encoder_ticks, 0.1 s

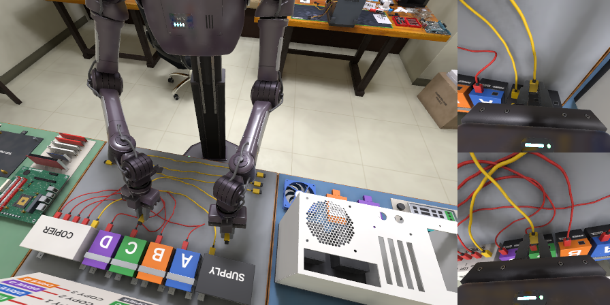R joints 14 22 -31 85 -23 -69 74, 542 -188 824, 36 -14 -92, 33 94 -1, 17. L joints 23 2 -21 66 -13 -69 30, 602 100 824, 29 -1 -96, 6 100 0, 17. Torso joints 839. Base. Camera 782 101 1540, -58 0 -82, -1 100 1
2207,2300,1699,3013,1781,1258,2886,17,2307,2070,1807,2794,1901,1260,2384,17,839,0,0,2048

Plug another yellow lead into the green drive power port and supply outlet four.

2258,2283,1671,2939,1774,1317,2840,0,2367,2052,1810,2689,1870,1311,2339,0,839,0,0,2048
